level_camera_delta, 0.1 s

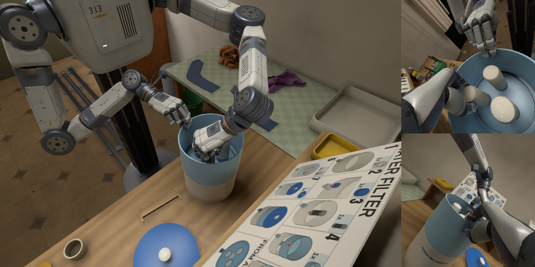R -60 514 486, 46 82 -34, 66 -57 -49, 0, tips 15 39 124, 24 55 126, 7 53 125, -10 43 56, -22 42 51. L 11 525 377, 0 100 -1, 100 0 8, 25, tips 15 -19 125, 15 -73 126, 6 -44 63, -10 -42 56, -22 -41 51. Base. Camera 781, -2 75 66, 100 2 0

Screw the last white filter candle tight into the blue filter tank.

R500500499499500500499t501518493i498493497m499490495r500500500l501500500 L500501501501552499485t501483496i502519496r500500500l500500500 B500500500
